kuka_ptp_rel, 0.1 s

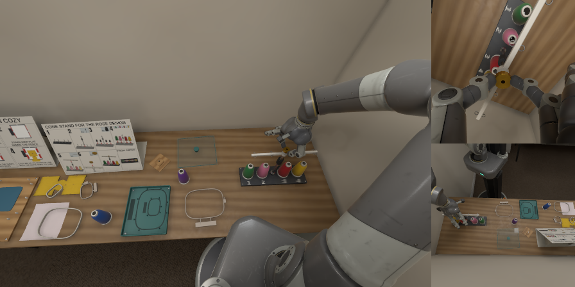R joints 15 28 31 118 -35 47 -34, 519 93 281, 0 0 -100, 61 79 0, 21, tips 0 -23 175, 30 108 170, 0 21 178, -30 108 170. Torso joints 905. Base. Head 26 57. Camera 3 187 981, 49 24 -84, 44 -90 0

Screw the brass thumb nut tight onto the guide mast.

PTP_REL {A1 -0.15, A2 0.23, A3 -0.16, A4 0.07, A5 -0.12, A6 -0.33, A7 0.29}
GRIP(6.2)
